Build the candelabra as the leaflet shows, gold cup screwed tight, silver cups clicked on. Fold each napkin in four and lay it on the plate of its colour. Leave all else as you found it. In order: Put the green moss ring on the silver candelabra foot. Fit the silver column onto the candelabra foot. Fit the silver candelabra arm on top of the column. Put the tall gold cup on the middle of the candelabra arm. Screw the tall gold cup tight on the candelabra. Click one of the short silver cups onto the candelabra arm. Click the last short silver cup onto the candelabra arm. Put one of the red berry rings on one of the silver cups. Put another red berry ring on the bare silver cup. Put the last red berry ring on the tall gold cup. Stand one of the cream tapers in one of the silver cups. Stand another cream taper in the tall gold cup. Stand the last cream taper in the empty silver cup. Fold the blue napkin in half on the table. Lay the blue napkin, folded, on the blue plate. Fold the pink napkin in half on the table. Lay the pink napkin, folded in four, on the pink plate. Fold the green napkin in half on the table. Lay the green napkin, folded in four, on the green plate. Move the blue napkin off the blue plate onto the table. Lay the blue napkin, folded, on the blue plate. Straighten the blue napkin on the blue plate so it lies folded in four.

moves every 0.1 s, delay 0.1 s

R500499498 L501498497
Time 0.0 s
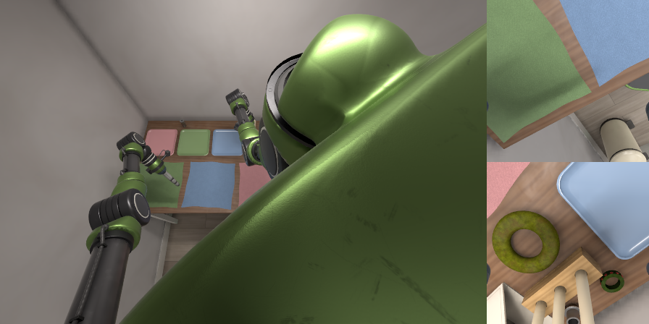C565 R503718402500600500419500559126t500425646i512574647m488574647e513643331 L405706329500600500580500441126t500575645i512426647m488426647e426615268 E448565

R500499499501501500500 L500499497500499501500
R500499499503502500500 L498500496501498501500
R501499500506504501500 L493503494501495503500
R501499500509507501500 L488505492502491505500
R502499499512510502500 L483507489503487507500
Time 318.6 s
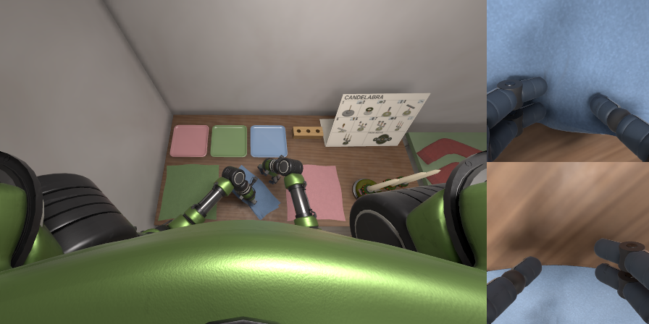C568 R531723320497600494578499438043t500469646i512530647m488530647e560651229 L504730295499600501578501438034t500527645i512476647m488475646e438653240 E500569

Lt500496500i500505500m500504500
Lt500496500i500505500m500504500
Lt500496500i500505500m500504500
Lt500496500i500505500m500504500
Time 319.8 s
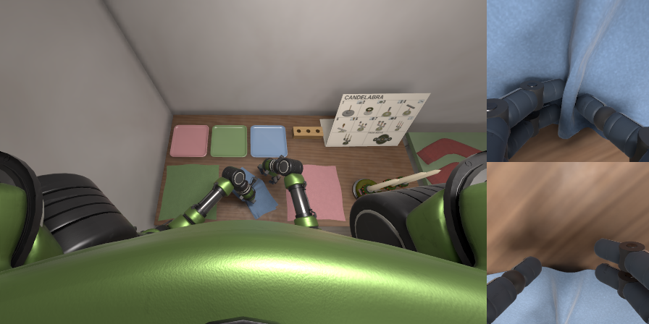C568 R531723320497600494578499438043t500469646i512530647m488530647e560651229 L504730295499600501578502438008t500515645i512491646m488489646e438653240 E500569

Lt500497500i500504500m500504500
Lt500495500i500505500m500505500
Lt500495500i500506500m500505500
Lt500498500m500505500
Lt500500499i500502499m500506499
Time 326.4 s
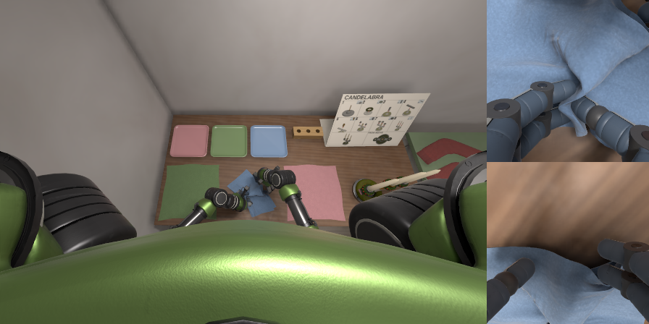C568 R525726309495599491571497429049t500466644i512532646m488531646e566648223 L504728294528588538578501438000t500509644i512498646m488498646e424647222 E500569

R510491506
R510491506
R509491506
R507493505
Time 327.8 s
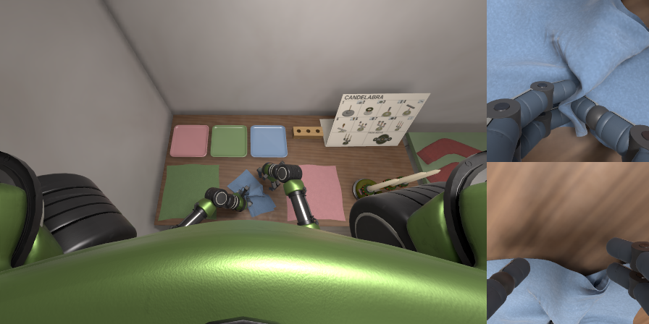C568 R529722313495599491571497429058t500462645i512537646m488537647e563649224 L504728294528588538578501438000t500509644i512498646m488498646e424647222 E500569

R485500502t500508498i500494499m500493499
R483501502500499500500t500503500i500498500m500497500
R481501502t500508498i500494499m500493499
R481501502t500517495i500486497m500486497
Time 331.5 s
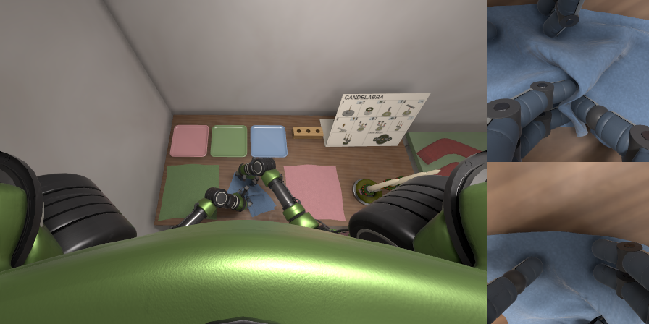C568 R505730316499599489594497466041t500470645i512528646m488528647e562653243 L504728294528588538578501438000t500509644i512498646m488498646e424647222 E500569

R500501499 L500500500500499500500
R500499499 L500500500501499499500
R501496499 L500500499502497499500
R501491500 L500500498503496498500
R501486500t500499500 L500499498504494497500
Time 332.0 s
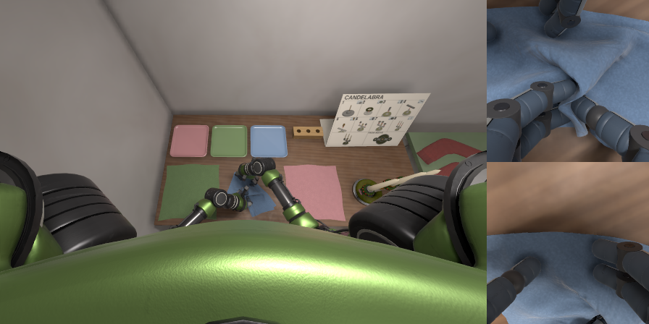C568 R505730316500599489594497466043t500468646i512528646m488528647e562653243 L504728294528588539579502439000t500509644i512498646m488498646e423646222 E500569

R502482500t500502500 L500499498504494496500
R505483498500502500500 L500500499504494497500
R509487495500506500500t500503499 L500500499503495498500
R513491491499509500500
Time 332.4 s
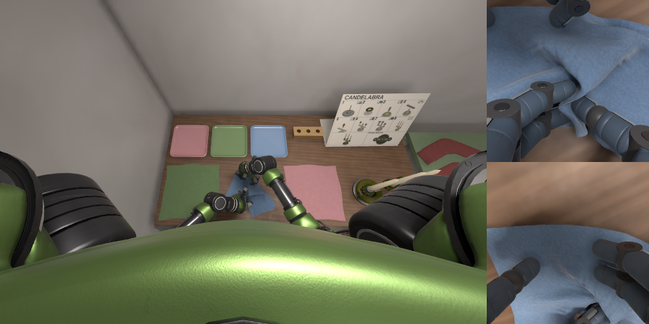C568 R505725316500599489594496465042t500469646i512528646m488528647e563653241 L504728294528585544583501444000t500509644i512498646m488498646e420645221 E500569

R516495489499511501500 L500500499502498499500
R517497487499511501500
R517498487500512501500
R516499487500512500500 L500500500500500500500
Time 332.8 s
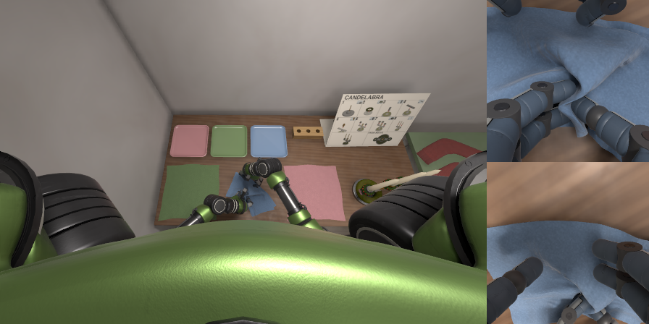C568 R510723313498599488589497455040t500471645i512528646m488528647e565652236 L504728294528584547585501447000t500509644i512498646m488498646e418645221 E500569

R516499488500513500500
R513502489499510500500
R509505490500507500500
R504508491
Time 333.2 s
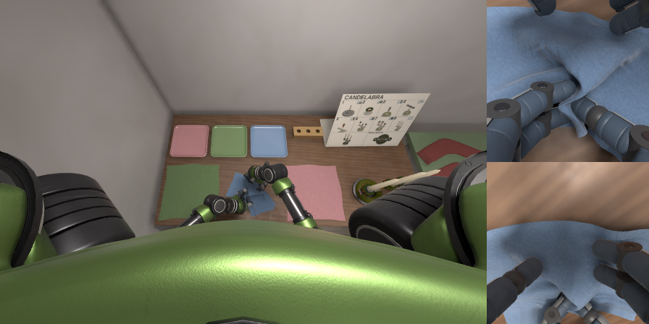C568 R515722309496599488582497443040t500471645i512528646m488528647e568650229 L503728294528584547585501447000t500509644i512498646m488498646e419645222 E500569

R501508494
hold
hold
hold
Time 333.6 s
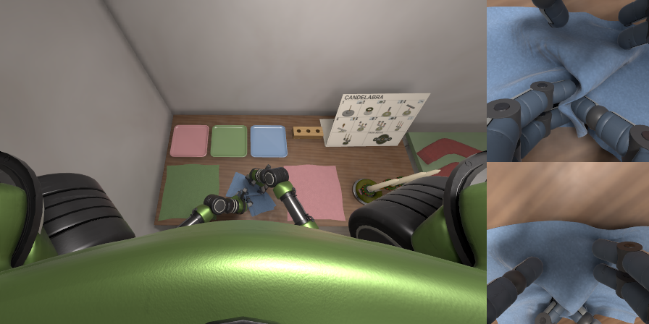C568 R516725307496599489581497441040t500471645i512528646m488528647e569649227 L503728294528584547585501447000t500509644i512498646m488498646e419645222 E500569

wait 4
R500500500
hold
hold
R500501500
R500502500
R500503499
R500505499
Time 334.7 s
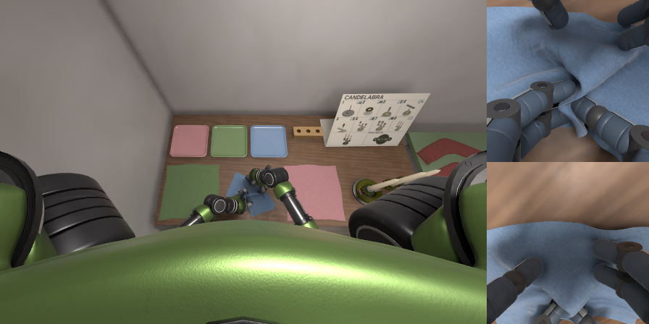C568 R516725307496599489581497441040t500471645i512528646m488528647e569649227 L503728294528584547585501447000t500509644i512498646m488498646e419645221 E500569

R500506499
R500508499
R499508499
R499508499
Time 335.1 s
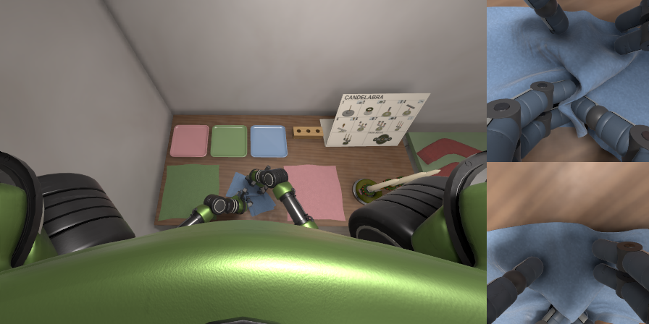C568 R516727307496599489581497441040t500471645i512528646m488528647e569649228 L503728294528584547585501447000t500509644i512498646m488498646e419645222 E500569

R499508499
R499507499
R500505499
R500503499
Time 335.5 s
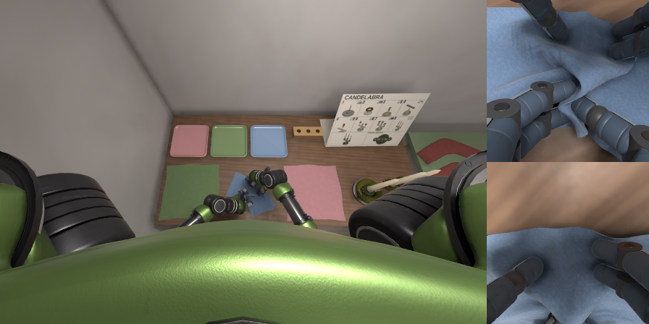C568 R516730307496599489581497441040t500471645i512528646m488528647e569650228 L503728294528584547585501447000t500509644i512498646m488498646e419645221 E500569

Rt500499501
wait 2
Rt500504500i500496500m500495500
hold
Rt500505500i500496500m500495500
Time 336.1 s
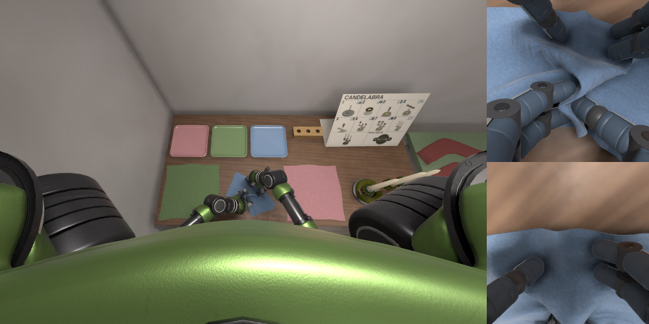C568 R516730307495599489581497441040t500471645i512528646m488528647e569650228 L503728294528584547585501447000t500509644i512498646m488498646e419645222 E500569

Rt500504500i500496500m500495500
Rt500504500i500496500m500495500
Rt500504500i500496500m500495500
Rt500504500i500496500m500495500
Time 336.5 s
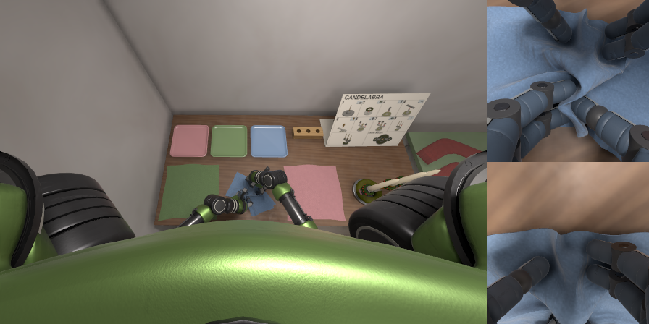C568 R516730307495599489581497441029t500476645i512523646m488522647e569650228 L503728294528584547585501447000t500509644i512498646m488498646e419645222 E500569

Rt500504501i500496501m500495500
Rt500504501i500496501m500495500
Rt500504501i500496501m500495500
R500503499t500505500i500495500m500495500
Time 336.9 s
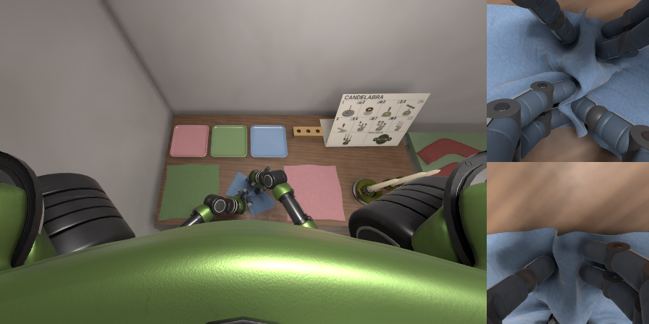C568 R516730307495599489581497441020t500481646i512519647m488516647e569650228 L503728294528584547585501447000t500509644i512498646m488498646e419645222 E500569

Rt500506500i500494500m500495500
Rt500506500i500494500m500494500
Rt500505500i500495500m500494500
Rt500505500i500495500m500494500
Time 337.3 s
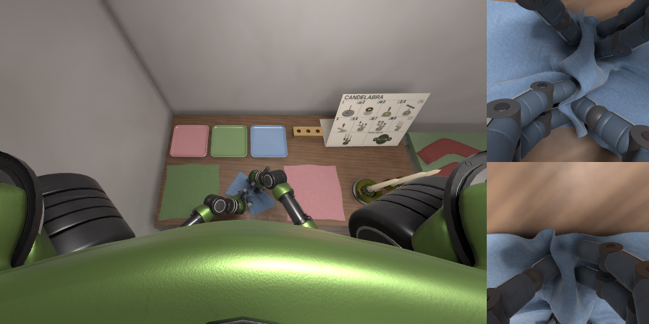C568 R515730307495599489581497441009t500487646i512514647m488511647e569650229 L503728294528584547585501447000t500509644i512498646m488498646e419645222 E500569

Rt500505500i500495500m500494500
Rt500505500i500495500m500494499
Rt500506500i500495500m500493499
Rt500500499i500495500
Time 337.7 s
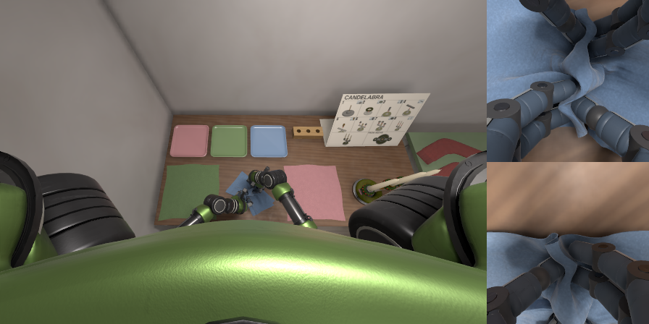C568 R515730307495599489581497441000t500491646i512509646m488507648e569650229 L503728294528584547585501447000t500509644i512498646m488498646e419645222 E500569

Rt500500499i500495500m500497499
Ri500494500m500497498
Ri500495500
Ri500499499m500496498
Rt500514493i500491495m500487494
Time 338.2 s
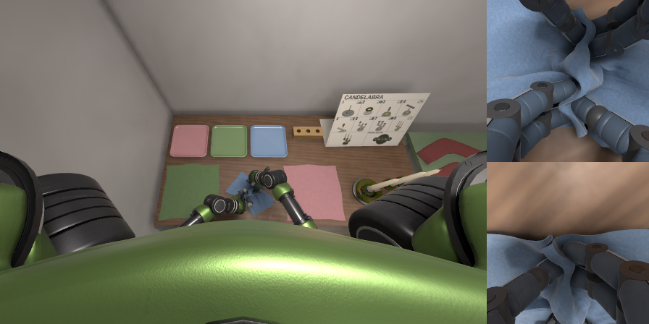C568 R515730307496599489581497441000t500489646i512504647m488506647e569650229 L503728294528584547585501447000t500509644i512498646m488498646e419645222 E500569

Rt500525486i500482490m500478489
Rt500532479i500476486m500472484
hold
hold
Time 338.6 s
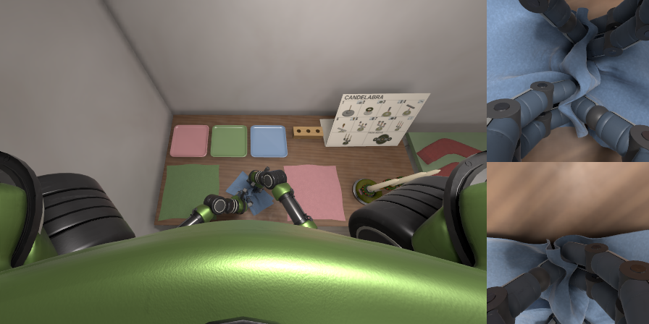C568 R515730307496599489581497441000t500491645i512504646m488504647e569650228 L503728294528584547585501447000t500509644i512498646m488498646e419645222 E500569

Rt500530480
hold
R500501500 L500499500
R501500500499500501500 L500497500499501501500
R501496500 L500495499497502502500
R501492500498501502500 L500492499496502503500
R501487500497502503500t500528483i500479488m500476486 L500489500494503504500
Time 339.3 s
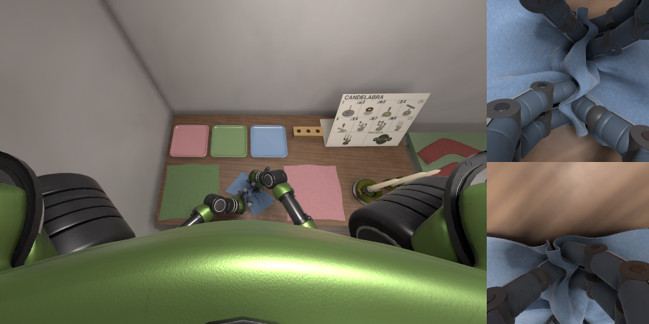C568 R516730307495599488581497441000t500491645i512503645m488504647e568650228 L503728294528585545584501446000t500509644i512498646m488498646e419645221 E500569

R502484501497503504500t500523487i500483491m500480489 L500486500493504505500
R502482501497503504500t500517491i500488494m500484492 L500484500492505506500
R502482501497503504500t500515493i500490495m500486493 L500484500491505506500
R502482501497503504500 L499484500491505506500
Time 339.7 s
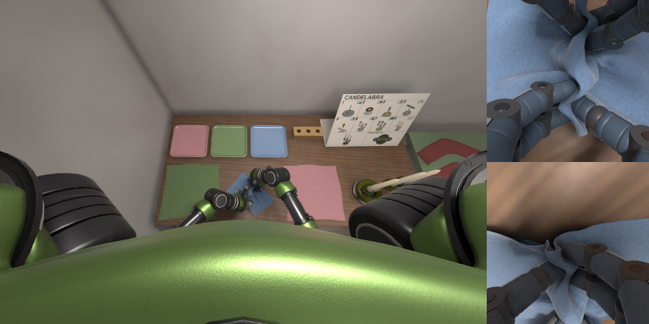C568 R516725307491598485579498439000t500491645i512503646m488504647e567650227 L503724294525589538582501443000t500509644i512498646m488498646e421646221 E500569

R502482502497502504500 L499484500491504506500
R502482501496502504500m500486494 L499484499491504506500
R501483501497502503500 L499486499492504506500
R501486501497502503500 L499488500493504505500
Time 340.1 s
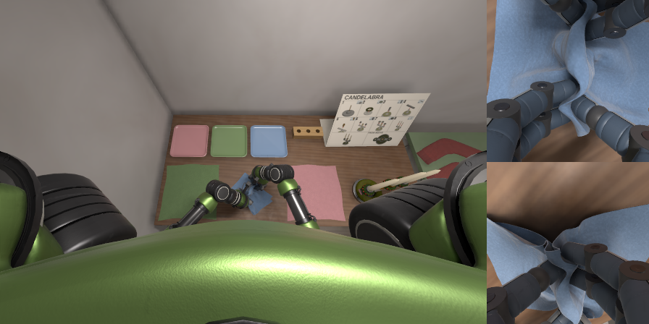C568 R516719307486597482578500437000t500491645i512503646m488504647e566649226 L503719294521594527579500438000t500509644i512498646m488498646e425647223 E500569

R501490501 L499492500
Rm500486493 L500494500497502502500
hold
L500499499
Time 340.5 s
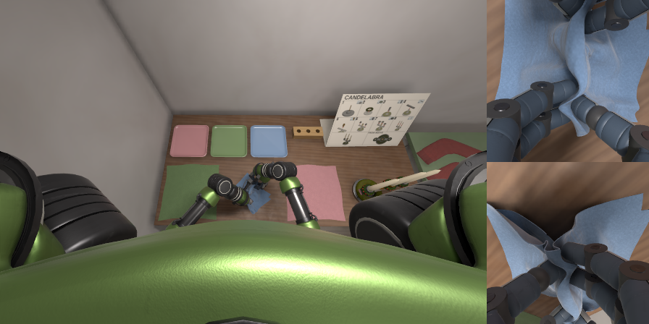C568 R517716307483596480577500436000t500491645i512503646m488504647e565649226 L503716293518596521576500436000t500509644i512498646m488498646e428648225 E500569

hold
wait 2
R500499500 L500499499
R500496500 L500496499
R500491500 L499491499
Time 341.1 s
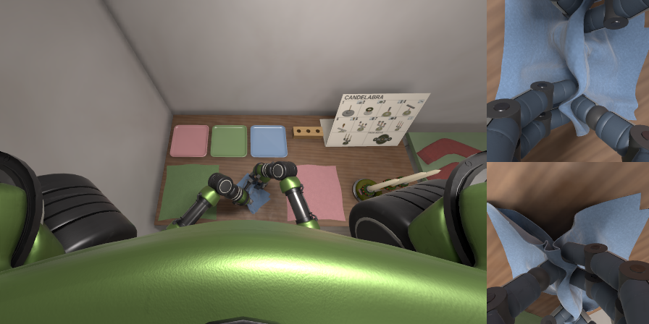C568 R517715308483596480577500436000t500491645i512503646m488504647e565649226 L503715293518596520576500435000t500509644i512498646m488498646e428649226 E500569

R500483500 L499483499500500501500
R501474501501500499500 L499474499499499501500
R501466504 L499466501
R501461508501499499500t500518491i500487494m500484492 L499461503499498501500
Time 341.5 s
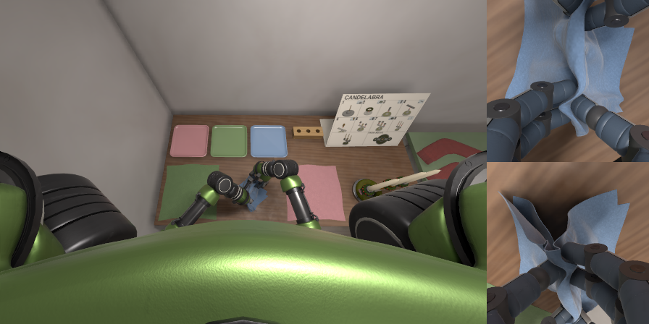C568 R517709308484597480577500436000t500491645i512503646m488504647e565649226 L502709293517597520576500436000t500509644i512498646m488498646e428648225 E500569

R500462516501496499500t500521489i500485493m500481490 L499462511499496501500
R499465525501493499500t500524486i500482491m500479488 L500466518499494501500
R498471533501491499500t500527484i500480489m500477486 L501472526499491501500
R497476539500489500500t500529481i500478487m500474484 L502477531499490501500
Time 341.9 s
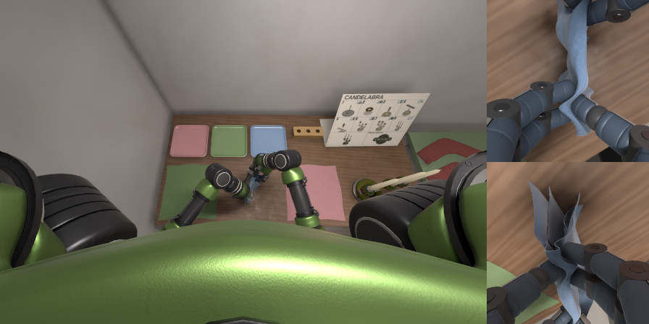C568 R516698313485597481580500439000t500491645i512503646m488504647e564651230 L502697297515597519580500439000t500509644i512498646m488498646e429649227 E500569

R497480542500489500500t500530480i500477486 L503481534500489501500
R496482544500488500500m500474484 L503483535500488500500
R496483544500488500500 L503484536500488500500
R496483544500488500500 L503484536500488500500
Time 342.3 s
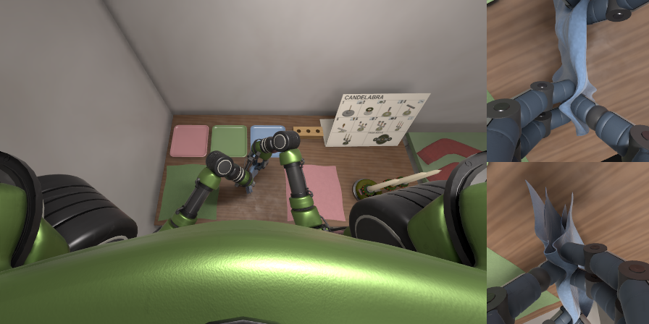C568 R515691326488597479587500450000t500491644i512503645m488504647e559653245 L503691308512597521587500450000t500509644i512498646m488498646e435651232 E500569

R496483543500488500500 L504485536500488500500
R496484544501488500500 L504485537500488500500
R496485544501487501500 L504486537501487501500
R495485544501487501500 L504486538501487501500
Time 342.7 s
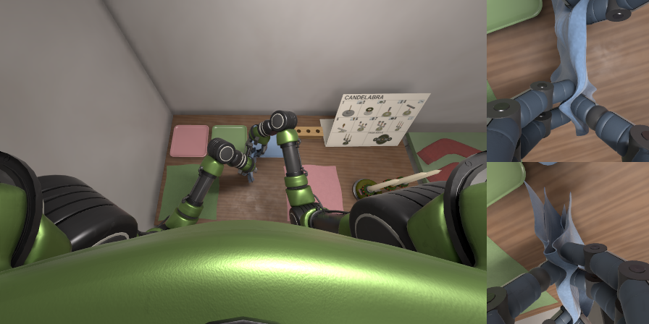C568 R514687338491597478592500461000t500491644i512503645m488504647e554653262 L504687319510597521592500461000t500509644i512498646m488498646e441653241 E500569

R495487544502487502500 L505488538502487502500
R495489545503487503500 L505490539503487503500
R496491545503487504500 L505492539503487504500
R496492546503487504500 L506493540504487504500
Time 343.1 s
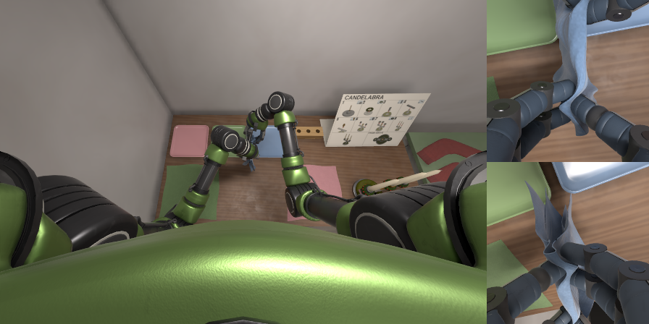C568 R511683354492597478597502477000t500492644i512503645m488504647e551650278 L505683333503597524597503476000t500509644i512498646m488498646e447654250 E500569

R495493546504487504500 L506494541504487504500
R495494545505487504500 L506495541504487504500
R495494545505487505500 L506495542505487504500
R495494545505487505500 L506495541505487504500
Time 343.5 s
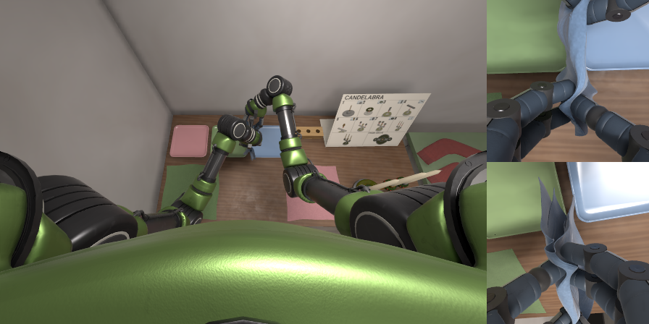C568 R510681368491598480599507491000t500492644i512503645m488504647e549644292 L506681347495596527599508491000t500509644i512497646m488498646e452653260 E500569

R495494542505488504500 L506495539505488504500
R496494537504489503500 L505496534505489503500
R497495528504492503500 L504496526504492502500
R497496519503494502500 L503497517503494502500
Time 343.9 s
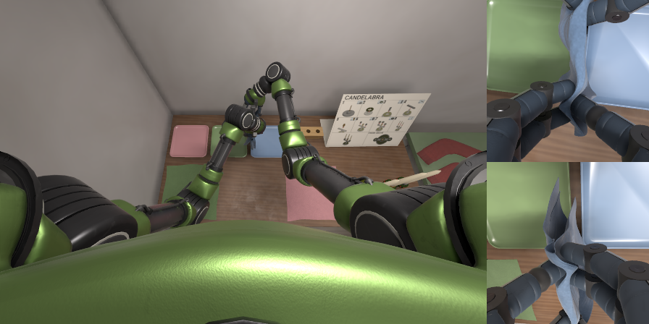C568 R508680381489598483599512505000t500492644i512503645m488504647e547636305 L507680360487594531599512505000t500509644i512497647m488498646e457651268 E500569

R498497510 L503498509502497501500
hold
R499499501
hold
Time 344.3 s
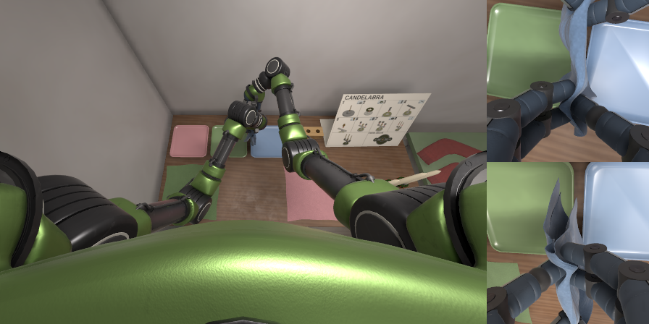C568 R507679385489598484599513509000t500492644i512503645m488504647e546633310 L507679363484594532599513509000t500509644i512497647m488498646e459650272 E500569

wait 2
R499500500 L500501498
R499505500e500505502 L500506498e500506501
R499514500e500514502 L501515498e500515501
R499523500e500522502 L501524498e500523501
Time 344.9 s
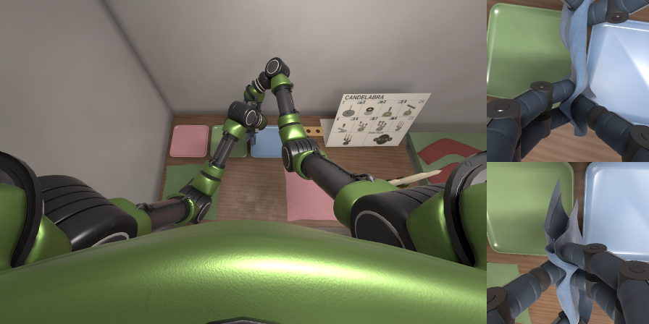C568 R507680385489598485599513509000t500492644i512503645m488504647e546632310 L507679364484593532599513509000t500509644i512497647m488498646e459649272 E500569

R499529500e500525502 L501529498e500527500
R500529500e500526502 L501530499e500527500
R500525500e500526502 L501526498e501527501
R500517500e500520502 L501518498e501521502
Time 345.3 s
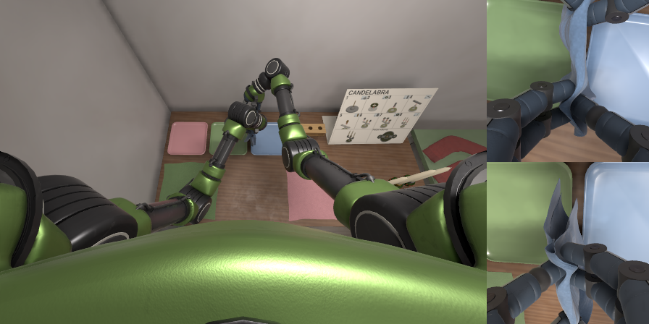C568 R507680385489598484599513510000t500492644i512503645m488504647e546632310 L507680364484593532599513509000t500509644i512497647m488498646e459650271 E500569

hold
L501502498
hold
R499499499
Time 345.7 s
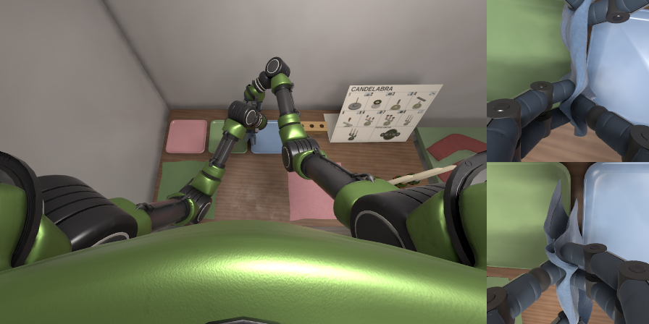C568 R508679385489598484599513509000t500492644i512503645m488504647e546632310 L507679364484593532599513509000t500509644i512497647m488498646e459650272 E500569

hold
hold
R499499500
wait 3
R498500500 L500501498
R496501500 L498503498
R492504500 L494505498
R489506500 L491508498
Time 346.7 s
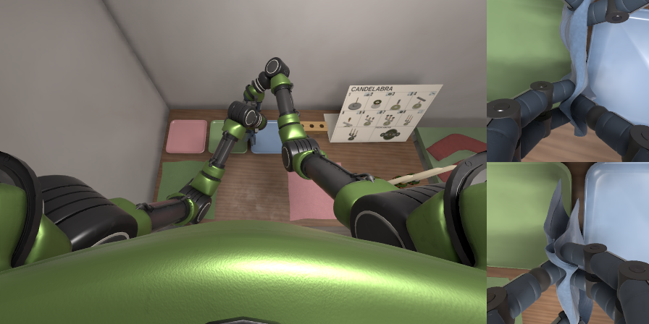C568 R507680385489598484599513509000t500492644i512503645m488504647e546632310 L507680364484593532599513509000t500509644i512497647m488498646e459650271 E500569

R486510500 L488511497
R486512500 L488514497
R492514500 L494516497
R500515500 L502517497
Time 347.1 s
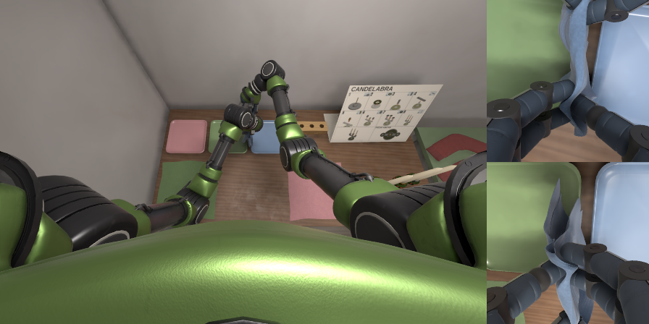C568 R503683385489598484599513509000t500492644i512503645m488504647e545632311 L503683363484593532599513510000t500509644i512497647m488498646e457651270 E500569

R509513500500500500500 L511514497499500499500
R515510500499500499500 L517511497499500498500
R519507500 L521507498499500497500
R520505501499499498500 L522506498499499497500
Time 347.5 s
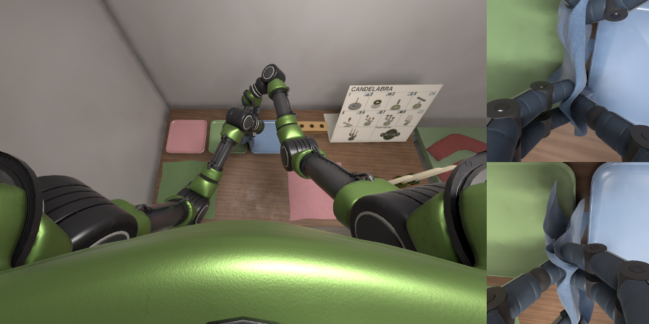C568 R506687385489598484599512510000t500492644i512503645m488504647e545632311 L506687363485594531599512510000t500509644i512497647m488498646e457651269 E500569

R521504500 L522505497
R521503500499499498500 L522505497499499498500
R521503500499499498500 L522505497499499497500
R521504500499499498500 L522504498499499497500
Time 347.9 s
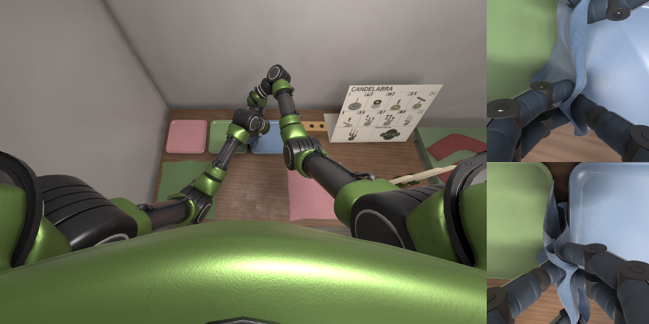C568 R513689385491598482599511511000t500492644i512503645m488504647e547632311 L513689364487595530599510511000t500509644i512497647m488498646e459650271 E500569

R520505500499499498500 L522506497499499497500
R519507500499499498500 L521508497499500497500
R519509500499499497500 L520510497499500497500
R518510500 L520511498499500497500
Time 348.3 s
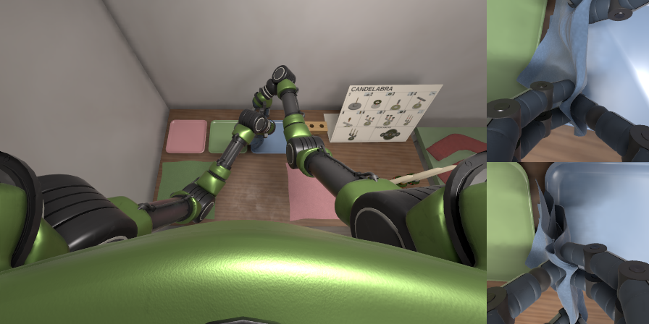C568 R519691385494598481599509512000t500492644i512503645m488504647e549631312 L520691364490595529599507512000t500509644i512497647m488498646e461649273 E500569

R518510500499499497500 L519511498499500496500
R518510500499500497500 L519512497499500496500
R518510500499500497500 L519512497499500496500
R518511500499500497500 L519512497499500497500
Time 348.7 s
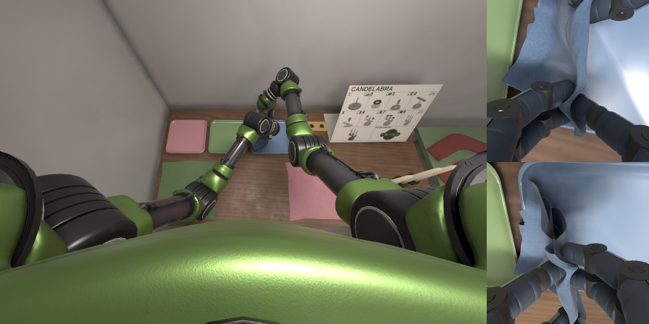C568 R525695385497598479599506513000t500492644i512503645m488504647e551630313 L526695364493596527599503513000t500509644i512497647m488498646e463648275 E500569

R517510500 L519512498499500497500
R517511500500499497500 L519512498499500497500
R517511500 L518512497499500497500
R517512500500500498500 L518513497499500497500
